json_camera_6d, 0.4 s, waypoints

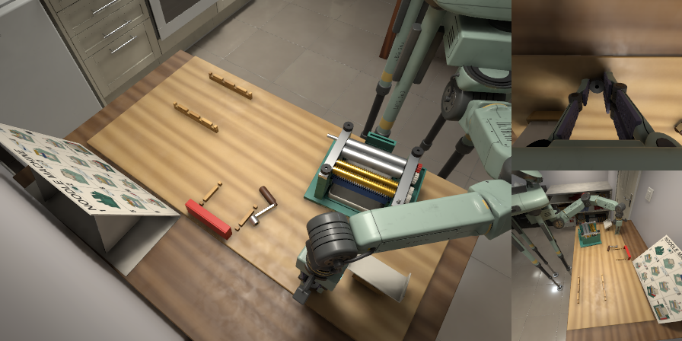R 130 246 745, 4 55 83, -80 -48 36, 23. Base. Camera 795, -3 -55 -83
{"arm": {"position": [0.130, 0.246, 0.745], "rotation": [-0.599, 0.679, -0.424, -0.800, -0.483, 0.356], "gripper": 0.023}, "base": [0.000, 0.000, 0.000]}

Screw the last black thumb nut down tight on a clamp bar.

{"arm": {"position": [0.152, 0.172, 0.669], "rotation": [-0.441, 0.757, -0.483, -0.897, -0.350, 0.271], "gripper": 0.000}, "base": [0.000, 0.000, -0.001]}
